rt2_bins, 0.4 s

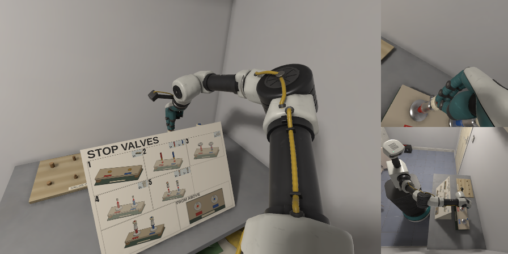R 512 -587 1035, 0 1 -100, 82 -57 0, 0, tips 15 43 124, 24 50 125, 6 49 125, -10 43 56, -22 42 51. Base. Head -55 26. Camera 89 -80 1405, 48 -73 -48, -81 -58 7

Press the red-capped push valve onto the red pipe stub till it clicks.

0 128 129 141 128 128 128 255 128 127 128 128 128 128 128 128 128 128 128 128 128 128 128 128 128 128 128 128
